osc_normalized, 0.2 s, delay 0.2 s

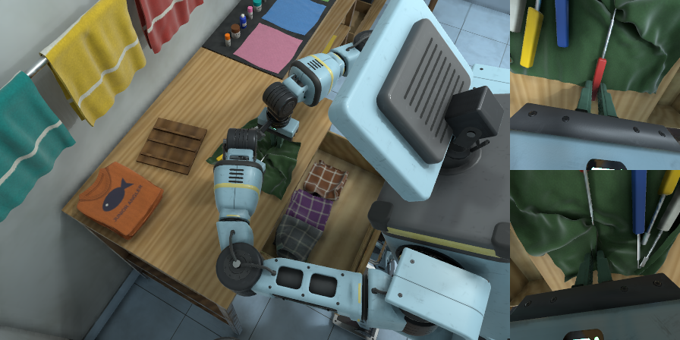R 528 -91 814, 0 0 -100, 100 0 0, 10. L 547 72 818, 0 -1 -100, -100 8 0, 12. Base. Camera 262 494 1811, 24 -41 -88, -87 -48 -2

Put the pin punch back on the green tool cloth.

[-0.007, 0.005, 0.000, -0.003, -0.005, 0.000, 0.88, 0.000, 0.000, 0.000, 0.000, 0.000, 0.000, 0.82, 0.000, 0.000, 0.000]
